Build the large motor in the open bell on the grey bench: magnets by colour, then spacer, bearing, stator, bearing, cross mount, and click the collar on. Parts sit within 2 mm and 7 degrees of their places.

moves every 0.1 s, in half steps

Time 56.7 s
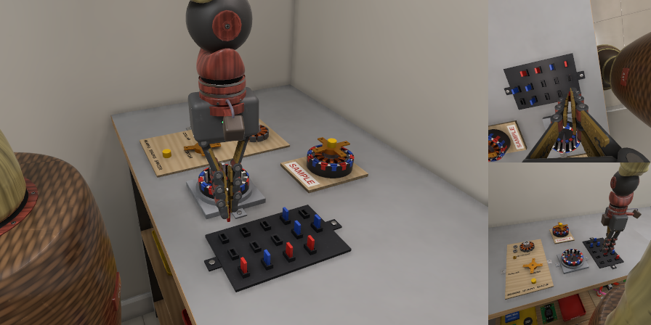C530 R491592384501600500402501481004e438434368

R466486623500574500500
R467494627502576500500
R465498625504576500500
R464500619506574500500
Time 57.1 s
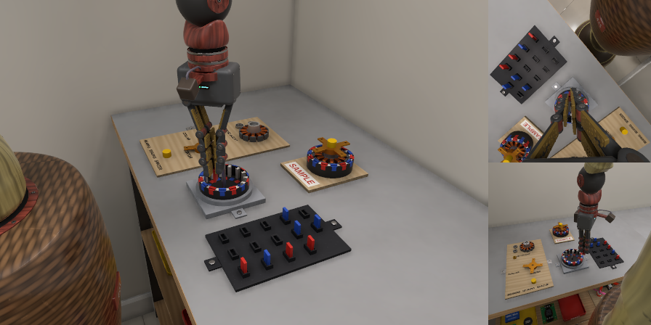C530 R485591407501600498404502526004e435434379

R470504597504562500500
R477510571504546500500
R485520539504526500500
R495526514
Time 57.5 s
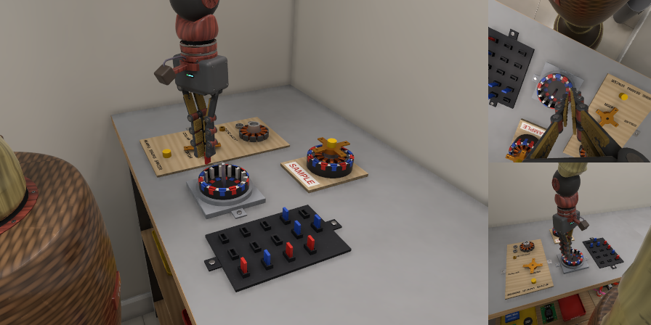C530 R479593426502600499422502562004e435437387

R498520500
R498506498500502500500
hold
R498496498500500500500
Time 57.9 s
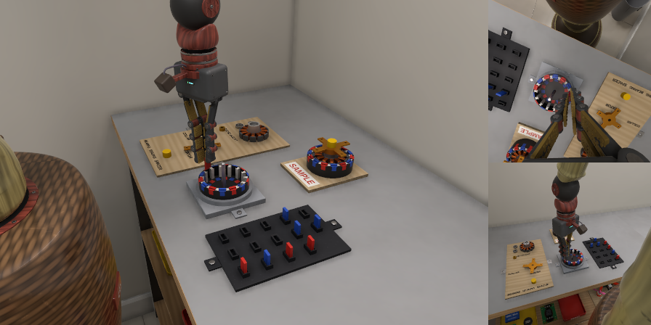C530 R479596427501600499423502563004e437438389

hold
hold
R498498498
hold
hold
